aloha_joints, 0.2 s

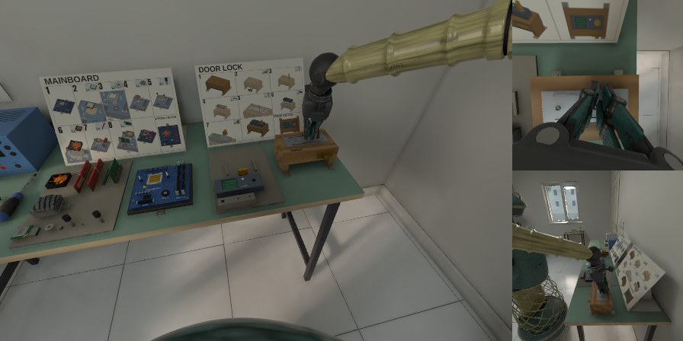R joints 128 23 47 97 112 55 55, 826 -62 910, 26 3 -97, 7 -100 -1, 8. Torso joints 488. Camera 132 13 1343, 73 12 -68, 16 -99 0
[2.234, 0.404, 0.823, 1.689, 1.953, 0.961, 0.953, 0.07, 0.488]

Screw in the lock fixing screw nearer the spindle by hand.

[2.267, 0.351, 0.771, 1.681, 1.976, 0.985, 1.222, 0.00, 0.488]
